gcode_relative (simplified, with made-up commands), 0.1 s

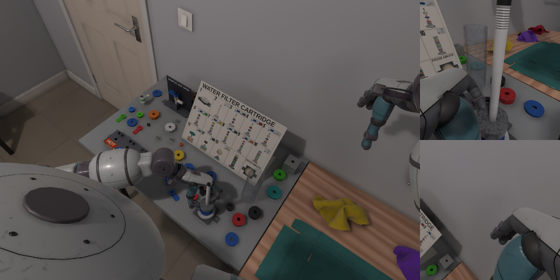R 616 -438 566, 0 0 -100, 100 0 0, 119, tips 21 -14 152, 30 130 154, 6 130 155. L 471 -69 67, -42 -36 -83, -64 77 -1, 27, tips 24 -25 134, 25 -90 135, 9 -56 78. Base. Camera 69 -169 1063, 57 15 -81, 31 -95 4

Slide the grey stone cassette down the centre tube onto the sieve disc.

T2 G91 G1 X0.2 Y0.2 Z-4.4 A0.0 B0.0 C0.0 S12.5
